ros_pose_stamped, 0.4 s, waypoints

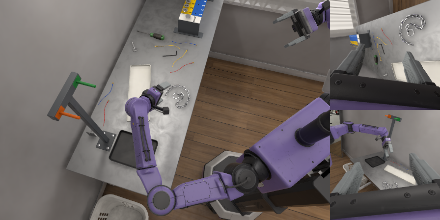R 394 -216 478, 15 99 -7, 91 -11 40, 94. L 543 260 273, 29 -74 -60, -13 59 -80, 78. Base. Camera 109 509 1166, 36 -21 -91, -56 -83 -3
right_pose: {position: {x: 0.3940, y: -0.2155, z: 0.4782}, orientation: {x: -0.446, y: -0.580, z: -0.597, w: 0.330}}
right_gripper: {position: 0.0940}
left_pose: {position: {x: 0.5430, y: 0.2605, z: 0.2729}, orientation: {x: -0.123, y: 0.886, z: -0.434, w: 0.106}}
left_gripper: {position: 0.0776}
base: {forward: 0.0000, left: 0.0000, turn_left: 0.000}

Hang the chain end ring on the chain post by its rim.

right_pose: {position: {x: 0.3941, y: -0.2155, z: 0.4781}, orientation: {x: -0.446, y: -0.580, z: -0.597, w: 0.330}}
left_pose: {position: {x: 0.5572, y: 0.2415, z: 0.2337}, orientation: {x: 0.047, y: 0.915, z: -0.372, w: 0.148}}
base: {forward: 0.0002, left: 0.0000, turn_left: 0.000}
